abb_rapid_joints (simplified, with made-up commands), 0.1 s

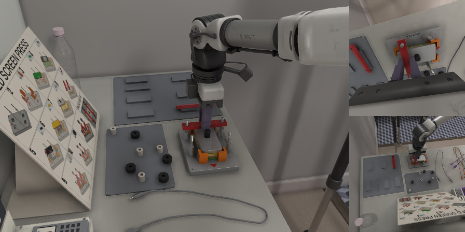R joints -73 97 105 128 93 74 111, 607 74 816, 0 0 -100, -25 97 0, 17. Torso joints 624. Base. Camera 619 706 1268, 8 -82 -57, -100 -10 0
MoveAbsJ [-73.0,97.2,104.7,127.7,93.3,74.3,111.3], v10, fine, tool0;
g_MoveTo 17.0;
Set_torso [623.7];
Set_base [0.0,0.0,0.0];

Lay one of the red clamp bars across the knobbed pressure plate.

MoveAbsJ [-72.8,96.7,105.5,127.5,94.1,73.8,111.1], v40, fine, tool0;
g_MoveTo 10.2;
Set_base [-0.1,0.1,0.0];
